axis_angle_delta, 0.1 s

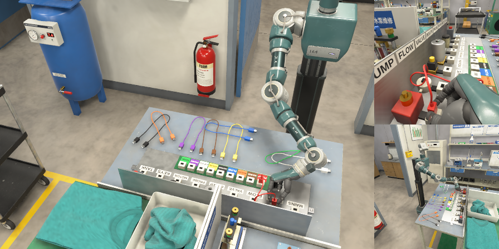R 722 -59 853, 63 -5 -78, -2 -100 5, 3, tips 19 36 123, 15 63 126, 7 45 63, -10 43 56, -22 42 51. Base. Camera 1562 -65 2003, -68 -27 -68, -32 94 -5

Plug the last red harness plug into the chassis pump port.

position: 0.1 -0.2 0.0; rotation: -0.19 0.09 -0.98 0.2; gripper: 0.4; thumb: 0.2 -0.1 0.0; index: 0.1 0.2 0.0; middle: 0.0 0.0 0.1; ring: -0.1 0.0 0.0; little: 0.0 0.0 0.0
base: 0.0 0.0 0.0
